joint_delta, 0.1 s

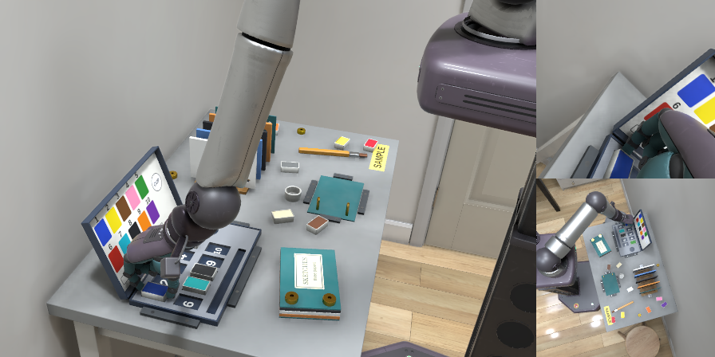R joints -46 86 6 75 74 -32 -47, 474 366 26, 1 -13 -99, 99 17 -1, 24, tips 15 19 125, 15 73 125, 7 44 68, -10 41 61, -22 40 55. Torso joints 903. Base. Camera 27 931 705, 34 -77 -54, -90 -43 4

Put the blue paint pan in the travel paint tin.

R500500500500500500500502t500498500i500502500m500500501r500500501l500500500 B500500500
